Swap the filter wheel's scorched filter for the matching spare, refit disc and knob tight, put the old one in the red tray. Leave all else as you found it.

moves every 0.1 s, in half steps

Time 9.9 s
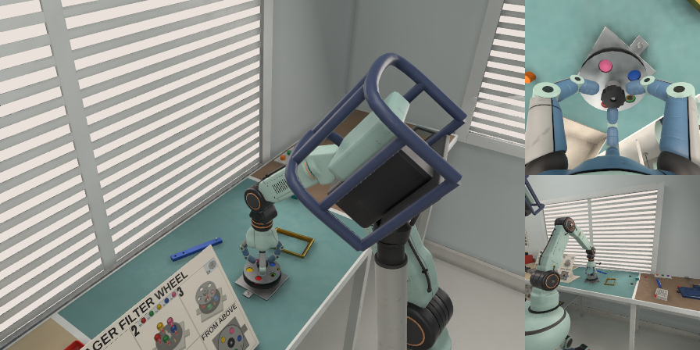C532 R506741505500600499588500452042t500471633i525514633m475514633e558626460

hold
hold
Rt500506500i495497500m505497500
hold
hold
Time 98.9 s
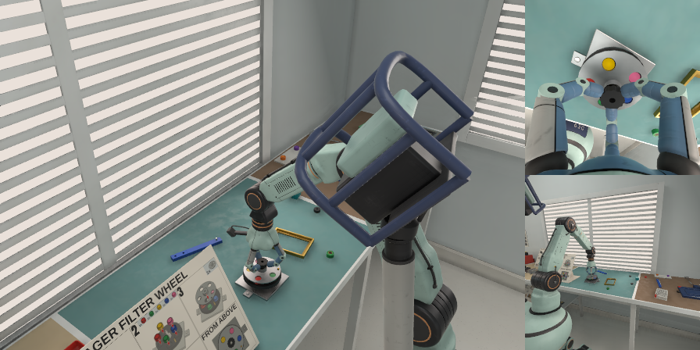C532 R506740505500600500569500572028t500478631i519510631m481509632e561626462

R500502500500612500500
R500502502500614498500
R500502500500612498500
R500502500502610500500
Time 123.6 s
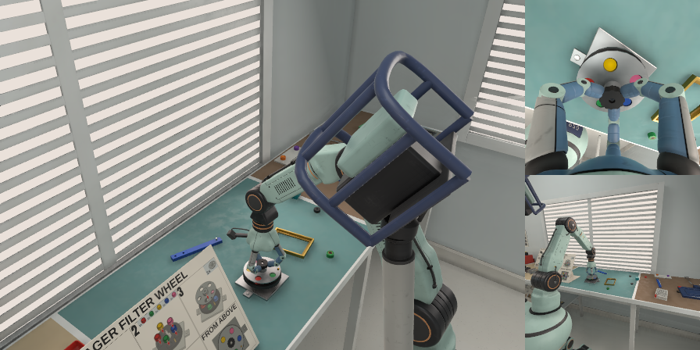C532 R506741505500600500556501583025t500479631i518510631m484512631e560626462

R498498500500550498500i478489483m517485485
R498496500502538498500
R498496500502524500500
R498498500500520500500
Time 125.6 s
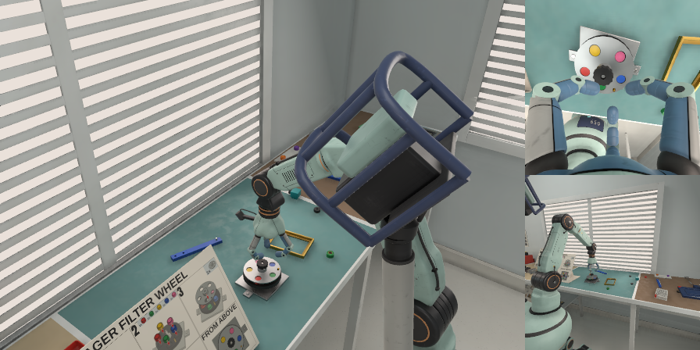C532 R513731508500600500580500560039t500473632i524514633m476514632e568622458

R598504551500514500500t500501500
R600504552500512500500
R600506550500512498500
R598506551500514498500
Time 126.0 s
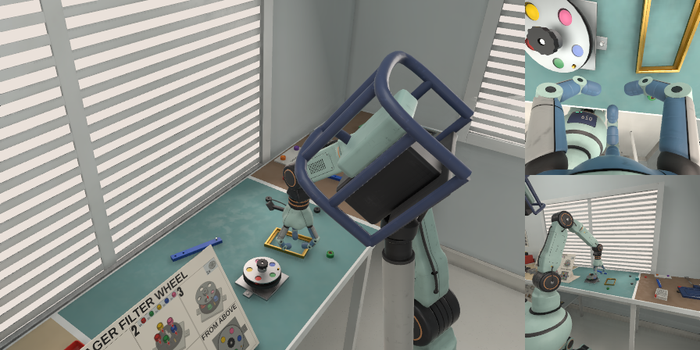C532 R532731517499600500585501553037t500474632i523513633m478513632e574620459

R598506551500514498500
R596508549500512498500
R591520546500512498500
R577534540502510498500
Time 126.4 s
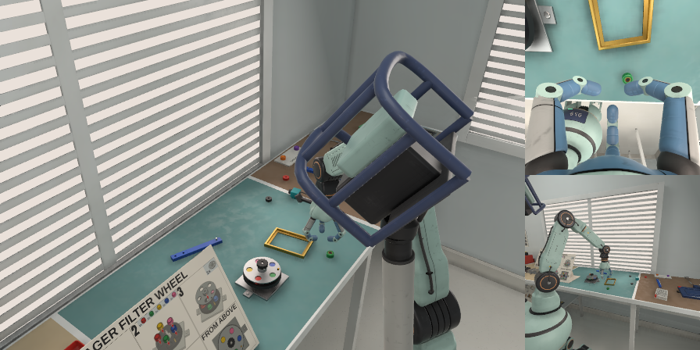C532 R553733528499600499590501544036t500474632i523513633m478513632e578621463

R547540524502506498500
R521536511
R506522503
hold
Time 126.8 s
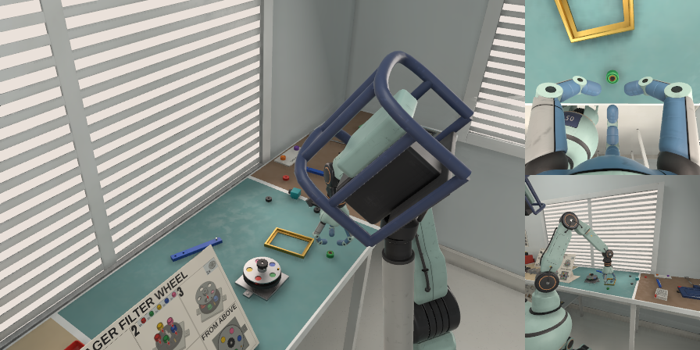C532 R562741533500600500591500541036t500474632i523513633m478513632e578623468

hold
hold
R498520500
R496542499
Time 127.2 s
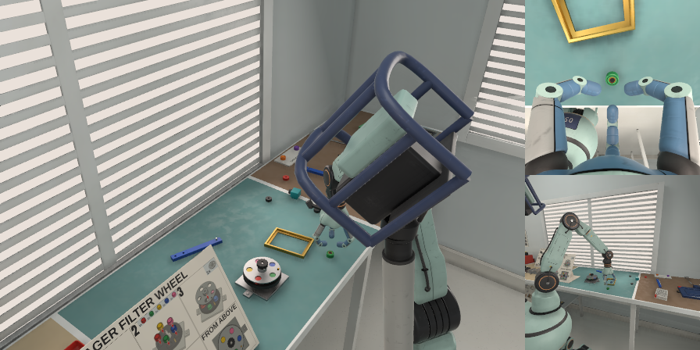C532 R562744533500600500591500541036t500474632i523513633m478513632e577623469

R498550500
R500548500
R500538498
R500528498
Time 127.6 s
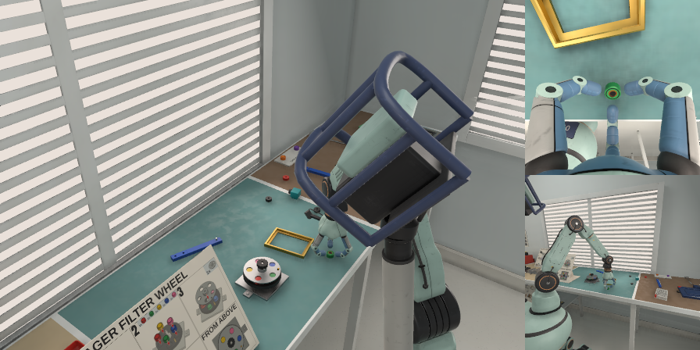C532 R561753533500600500591500541036t500474632i523513633m478513632e575627475

R500514500
hold
hold
Rt500504500i496497500m504498500
hold
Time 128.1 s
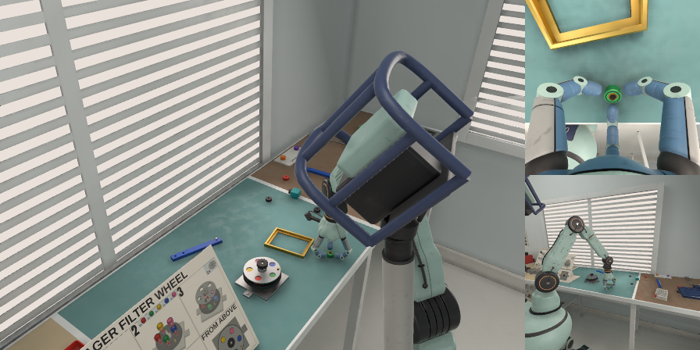C532 R561754533500600500591500541033t500476632i521512633m479512633e575628476

Rt500504500i495497500m504497500
Rt500503500i495498500m504497500
Rt500503500i495498500m504497500
Rt500503500i495497500m504498500
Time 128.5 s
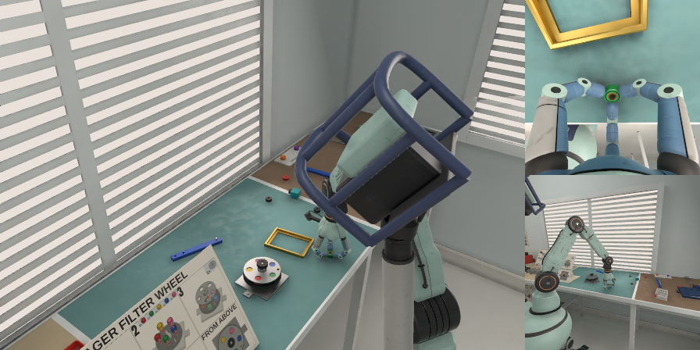C532 R561754533500600500591500541023t500480633i516509633m483509633e575628476

Rt500504500i498499500m502499500
Rt500504500i500500499m500501500
Rt500500499i497498498m503499498
Rt500501498i493496496m506497496
hold
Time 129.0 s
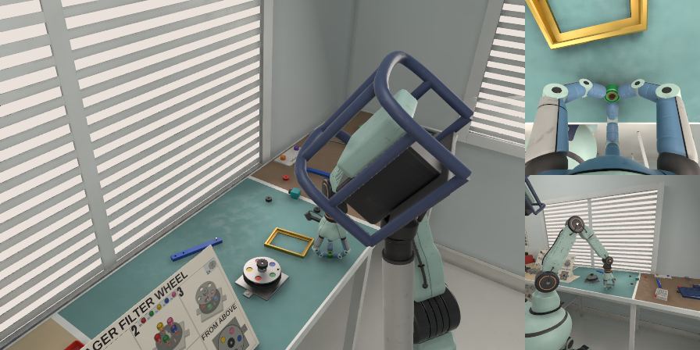C532 R561754533500600500591500541019t500481632i515508632m485509632e575627476

Ri495498497
Rm504498498
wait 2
R500486500
R498466500
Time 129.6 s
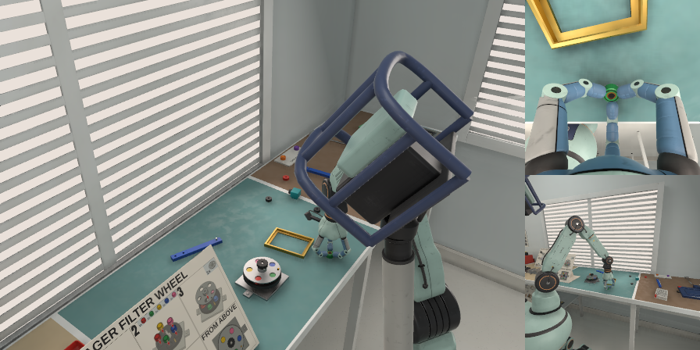C532 R561753533500600500591500541019t500481632i514508632m485509632e575627475

R496440499
R490420499
R468416498
R442420494
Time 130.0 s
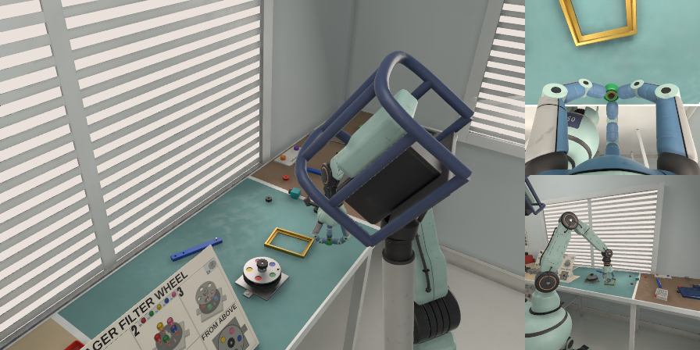C532 R558738532500600501591500541019t500481632i514508632m485508632e577622466

R418438491
R405456489498500500500
R396466490
R394468490
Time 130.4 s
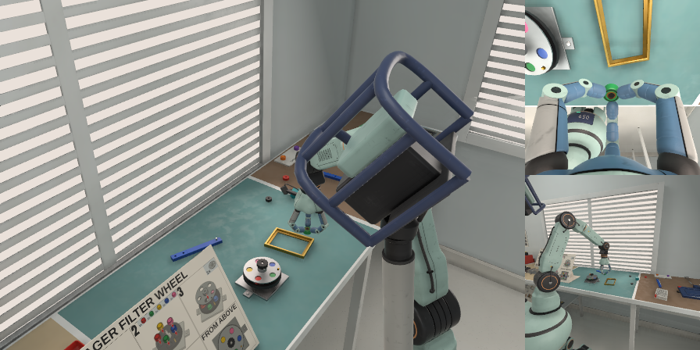C532 R539726530501600500591499541019t500481632i514508632m485509632e574622463

R397470488t500503498i497498498m503497498
R397470488
R397470488
R395470488
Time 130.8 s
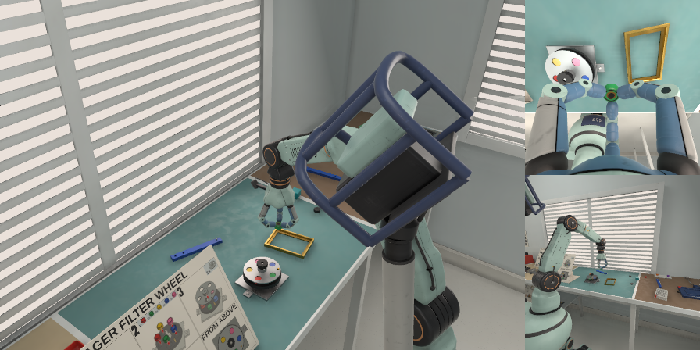C532 R516720528501600500591499540019t500481632i514508632m485508632e566625465

R395468488
R395468488
R397470488
R399470489
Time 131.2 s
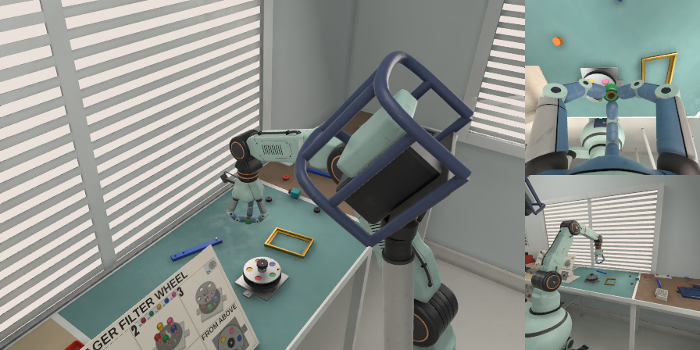C532 R493713525501600500591499540019t500481632i514508632m485508632e556631468

R401470489
R411474490
R432482493
R456488496
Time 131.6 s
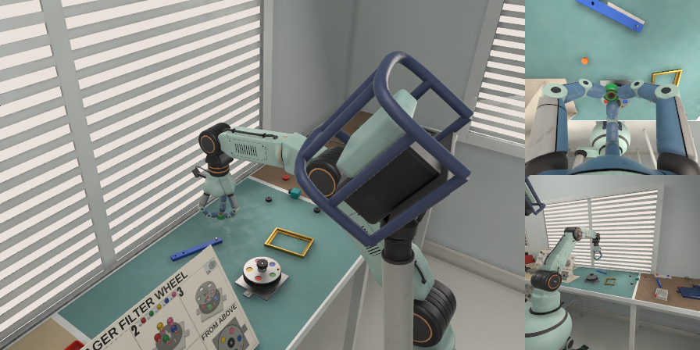C532 R475707523501600500591500540019t500481632i514508632m485508632e544641472

R478494499i498499499
Rt500502498i499499500m502497499
hold
hold
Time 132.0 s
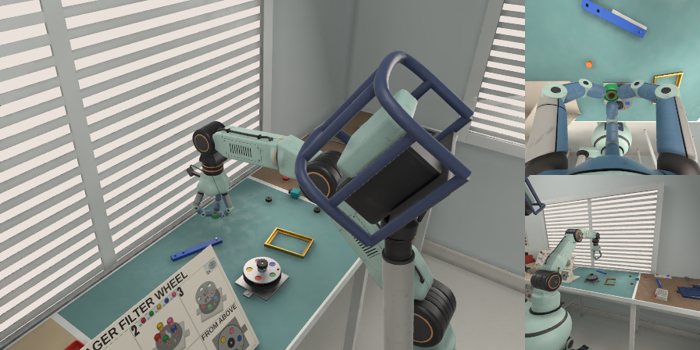C532 R472706522500600500591500540019t500481631i514508633m485508632e542643472

R500496500t500502499
R500484500e500486500
R500468502e500468500
R498454502e498454500
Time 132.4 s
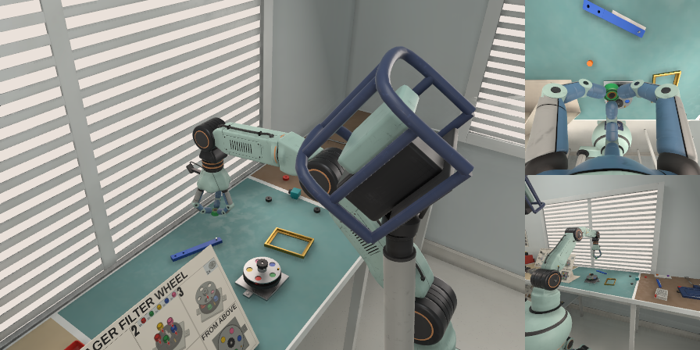C532 R472702522500600500591500540019t500481631i514508633m485508632e542640472

R498448502e498452500
R500442502e500450500
R500450500e500448500
R500456500502500500500e500446500
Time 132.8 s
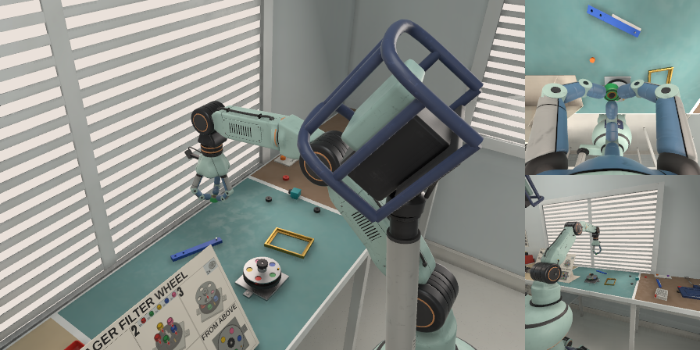C532 R472691523500600500591500540019t500481631i514508633m485508632e542629472

R498458502e500446500
R500460502e500444500
R500460500e500442502
R500464500e500442502
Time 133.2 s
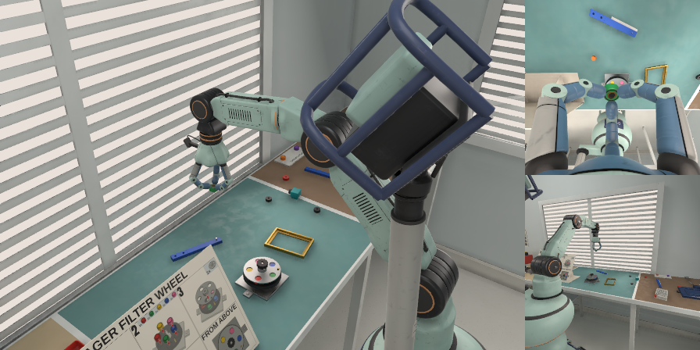C532 R471681523500600501591500540019t500481631i514508633m485508632e542617472

R500474498e498442502
R502490498498500498500e498452502
R502504498e498478502
hold
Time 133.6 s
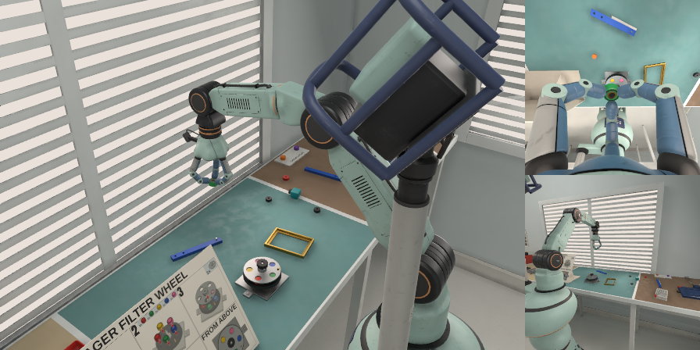C532 R471679523501600500591499540019t500481631i514508633m485508632e542607473

hold
Ri498498498m503499498
hold
hold
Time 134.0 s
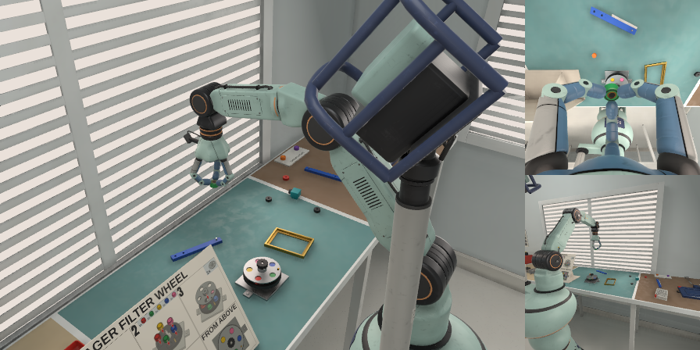C532 R472679522501600500591499540019t500481631i515508633m485508632e542608472

B500502500
B499505500
B499509500
B498512500
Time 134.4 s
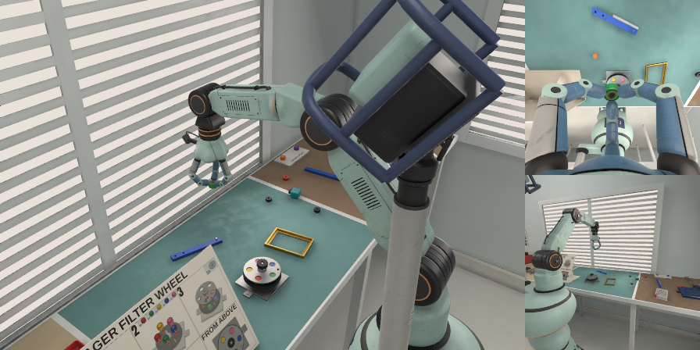C532 R471679522500600500591500540019t500481631i515508633m485508632e541608471

B498514500
B497516500
B497518500
B497521500
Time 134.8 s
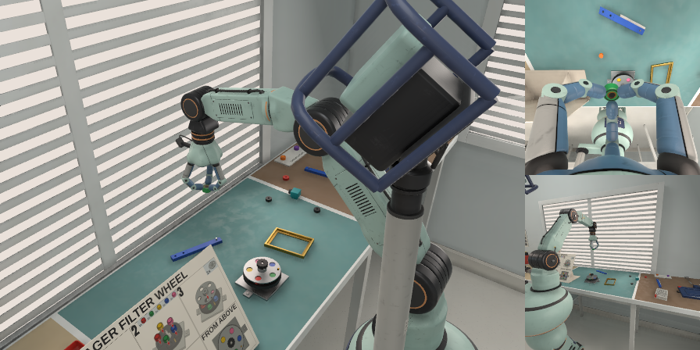C532 R467679515501600500591499540019t500481631i515508633m485508632e537608465

B496524500
B496526500
B495527500
B495530500
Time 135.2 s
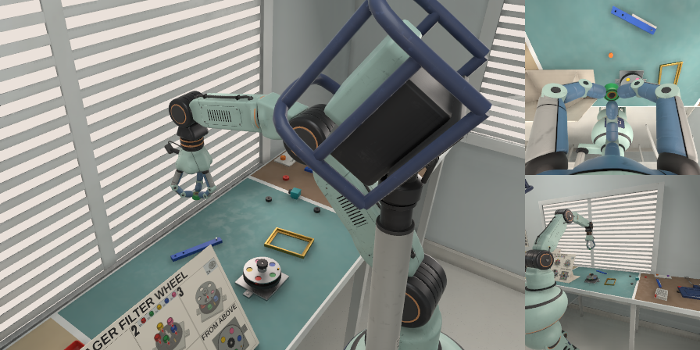C532 R462679507501600500591499540019t500481631i515508633m485508632e531608456

B495531500
B495533500
B495534500
B494536500
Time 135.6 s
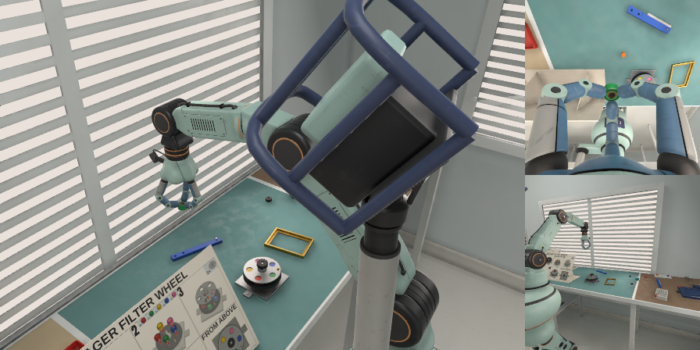C532 R454679496501600500591499540019t500481631i515508633m485508632e523608444

B494538500
B494538500
Rt500501500 B494539500
B493539499
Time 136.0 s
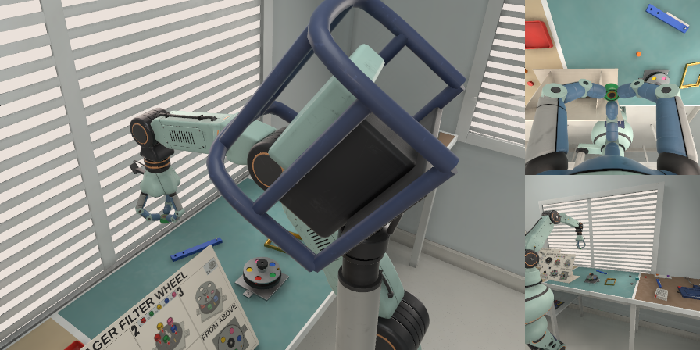C532 R443679480501600500591499540019t500481632i515508633m485508632e513608430

B493540499
B493540500
Rm502498499 B494540500
Ri497498498 B494540500
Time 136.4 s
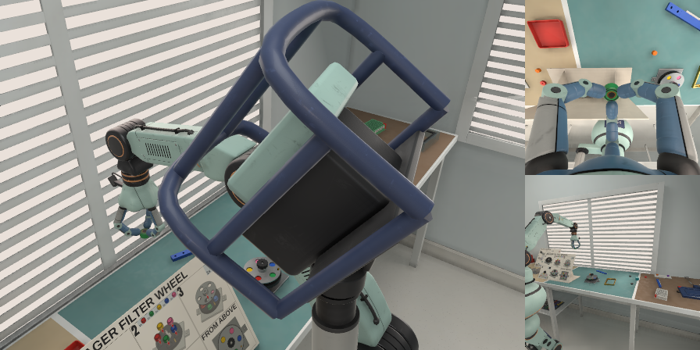C532 R435679467501600500591499540019t500481632i515508633m485508632e504608415

Rt500502499 B494540500
B493539500
B493539500
B494538500
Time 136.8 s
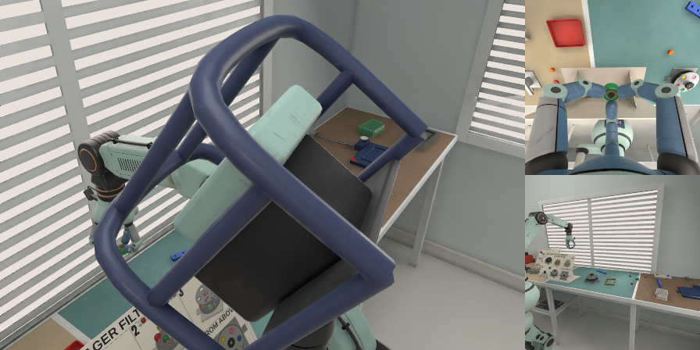C532 R425679451501600500592499540019t500481632i515507632m485507632e494608401

B495536500
B494535500
B494533500
B495532500
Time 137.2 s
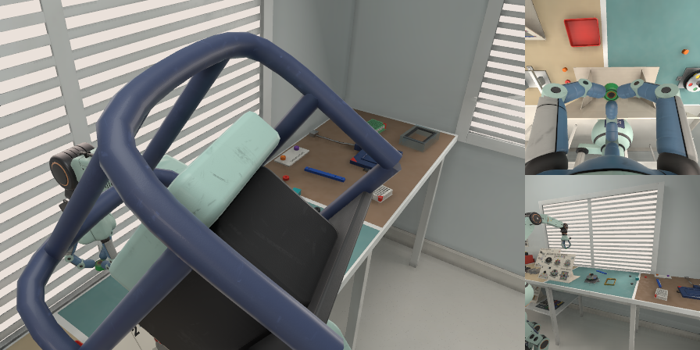C532 R416679438501600500592499540019t500481632i515507632m485507632e486608388

B495530500
B496528500
B496526500
B496523500
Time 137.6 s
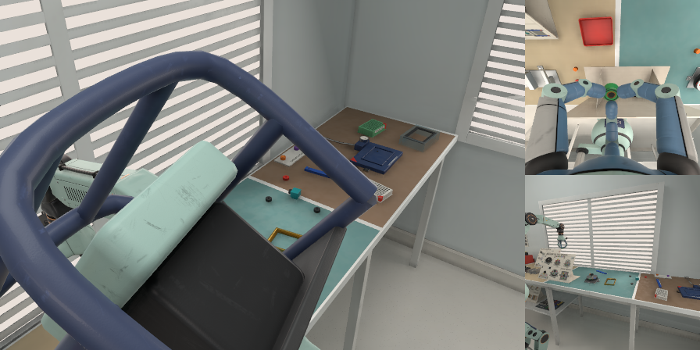C532 R409679428501600500592499540019t500481632i515507632m485507632e479608378

B496521500
B497519500
B497517500
B498514500
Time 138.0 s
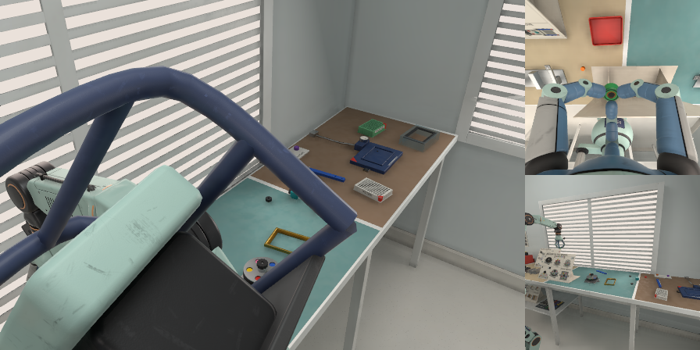C532 R404679420501600500592499540019t500481632i515507632m485507632e474608370

B498512500
B499509500
B499506500
Ri498499499m502499499
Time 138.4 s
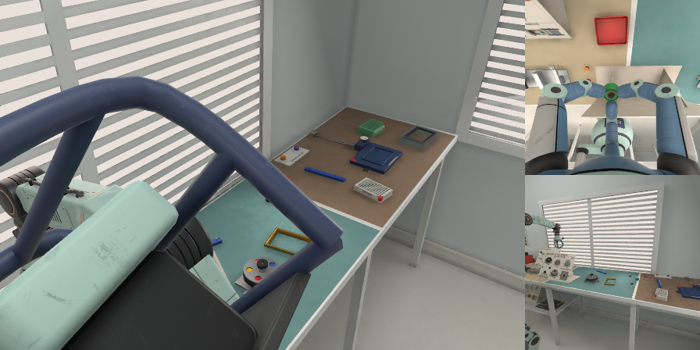C532 R402679417501600500592499540019t500481632i515507632m485507632e472608367

hold
hold
R491514507
R478530515500498502500
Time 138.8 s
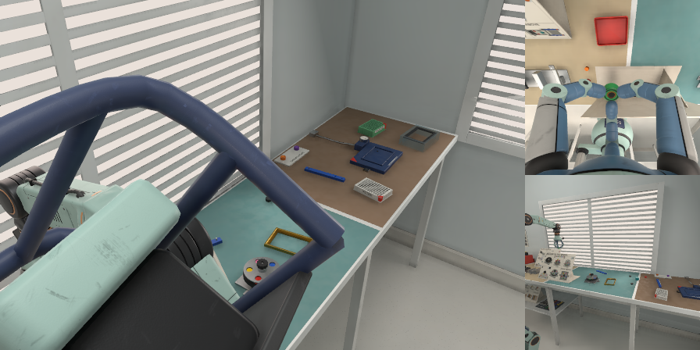C532 R402680418500600500592500540019t500481632i515508632m485507632e471609367

R462552525
R453566532500496500500
R451580534500496500500
R455588532t500503498i497498498m503498498
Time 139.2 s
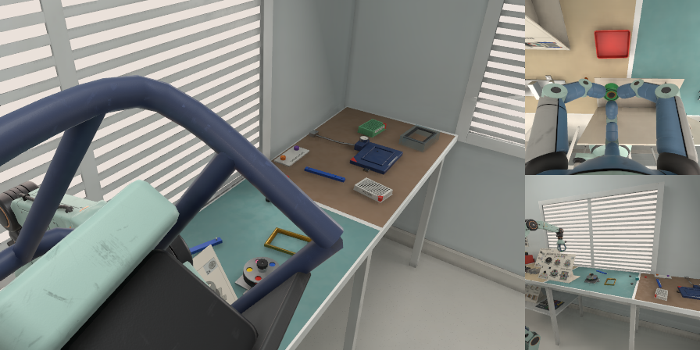C532 R393693424501600500590500543019t500481632i515508632m485507632e462621374

R462590527502498502500
R471592520
R480592514500498500500
R489592509500498500500
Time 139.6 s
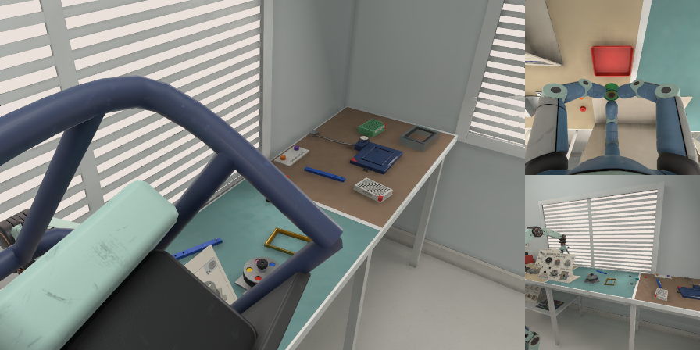C532 R386713428501600500590500544019t500481632i515508632m485507632e455635379

R493594505
R498590502
R500590500
R500582500
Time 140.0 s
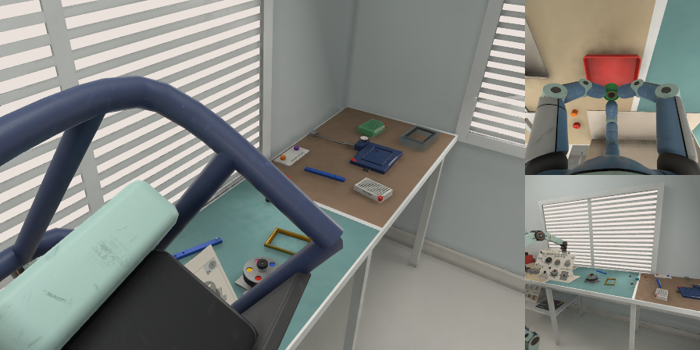C532 R385733429501600500590500544019t500481632i515508632m485507632e452644381

R500562500
R500542500
R500520500i498498499m502498498
Rt500502499m502499499
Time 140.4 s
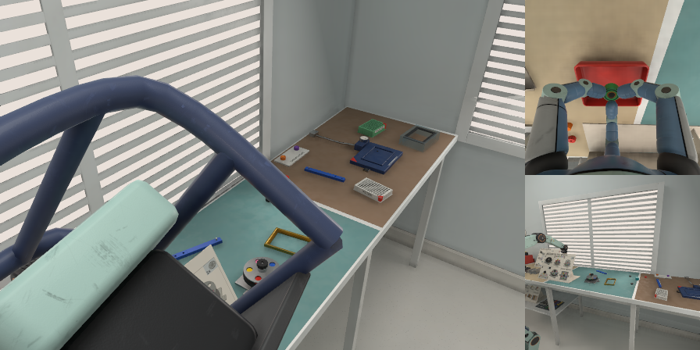C532 R385743429500600500590500544019t500481632i515508632m485507632e450648382

hold
hold
R502516498
R503532496
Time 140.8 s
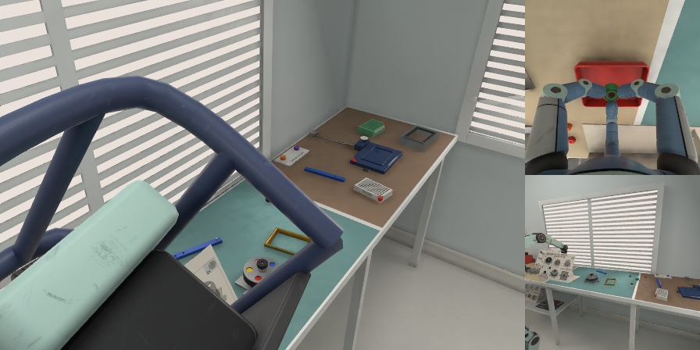C532 R385744429500600500590500544019t500481632i515508633m485508632e450648382

R501538496
R500536498
R500530500
R500520500
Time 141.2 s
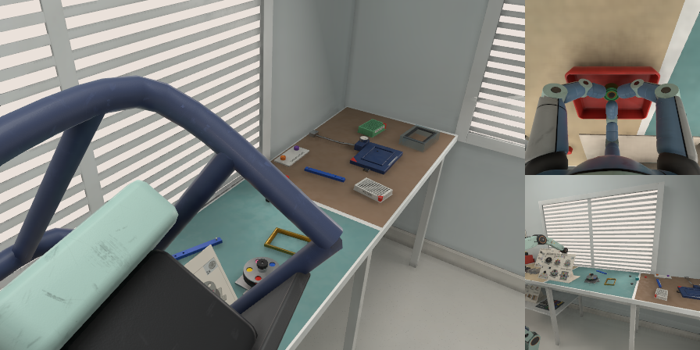C532 R385751429500600500590500544019t500481632i515508633m485508632e449652383

R500512500
Rm502498498
Rt500503498i497498499m503498498
Ri497498498
Ri498498499
Rt500501500i499499500m501499500
Rt500499500i501501500m499501500
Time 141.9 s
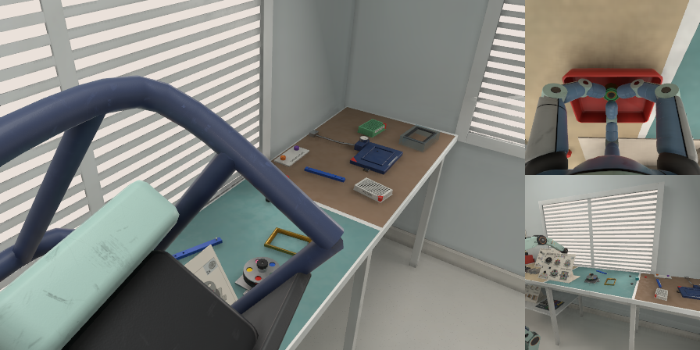C532 R385753429500600500590500544019t500481632i515507632m485507632e449653383

Rt500496500i503502500m497502500
R500500500i504502500m496502500
R500484500t500497500
R500466500t500499500i503502500m498502500
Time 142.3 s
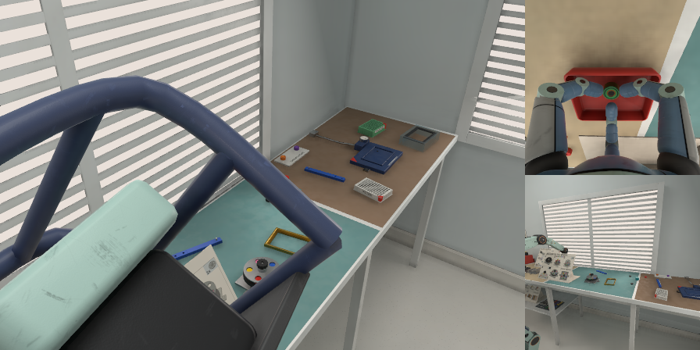C532 R385750429500600500590500544027t500477632i518509632m481509632e449652383

R500452500t500501500
R500442500t500497500i504503500m497503500
R500424500
R500408500t500495500i505503500m495503500
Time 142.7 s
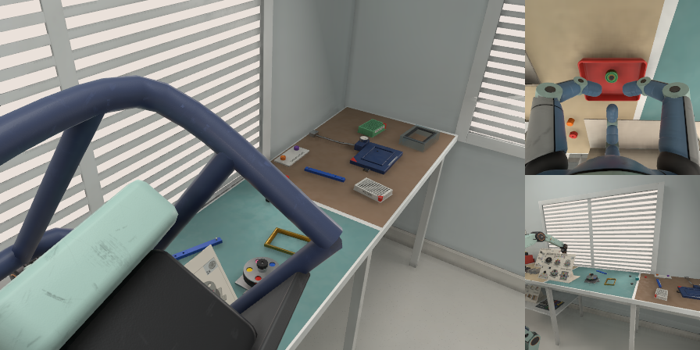C532 R385736429500600500590500544034t500474632i522512632m479512632e451645381

R500398500t500491504i514508510m486508510
R500398500t500483512i519511512m477514514
R502398498t500477513i520512512m479512512
R505398495
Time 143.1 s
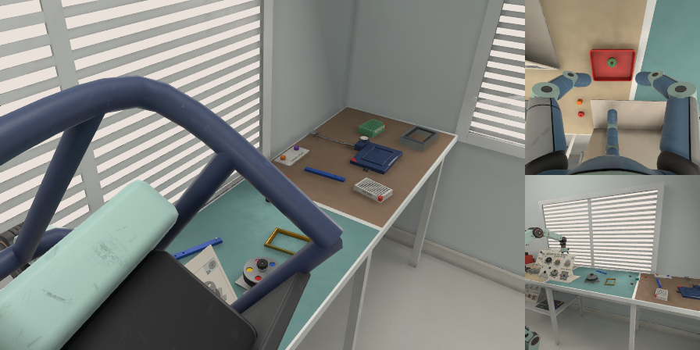C532 R386717428500600500590500544074t500458643i539522644m459524645e455636379

R511398491
R520400486
R529402480t500498500
R533406476
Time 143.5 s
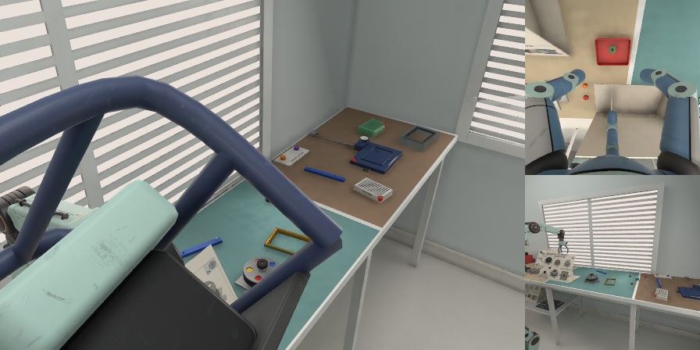C532 R390695426500600500590500544089t500448646i545526647m454526646e460624375

R538416473
R538428475
R529448480
R518466486
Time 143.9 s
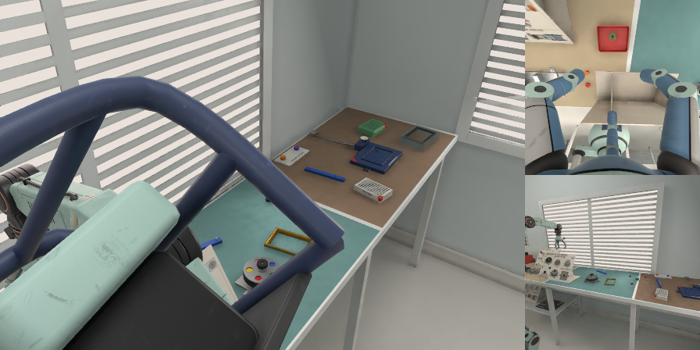C532 R397679420500600500590500544089t500447646i545526647m454526646e468613370

R507484493
R502496498
hold
hold
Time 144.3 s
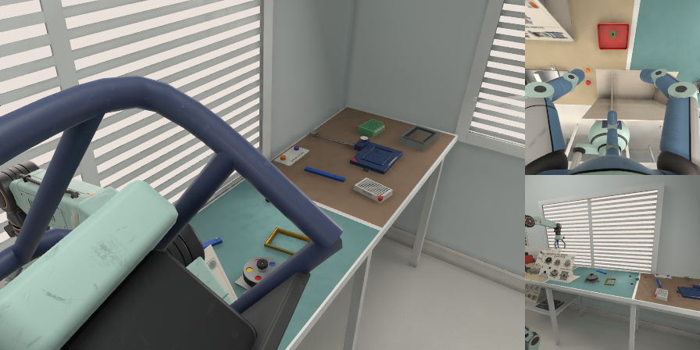C532 R398677419500600500590500544089t500447646i545526647m454526646e469612369

hold
hold
hold
hold
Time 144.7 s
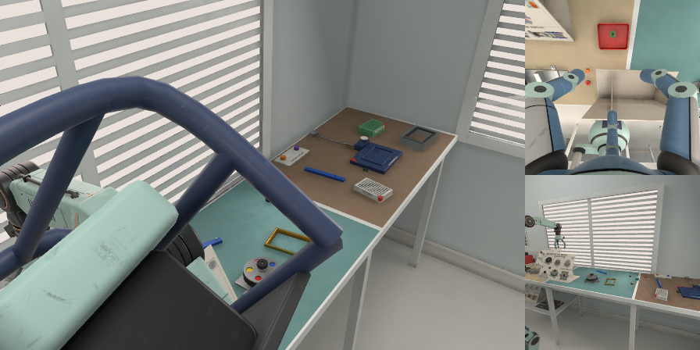C532 R398677419500600500590500544089t500447646i545526647m454526646e469612369

done
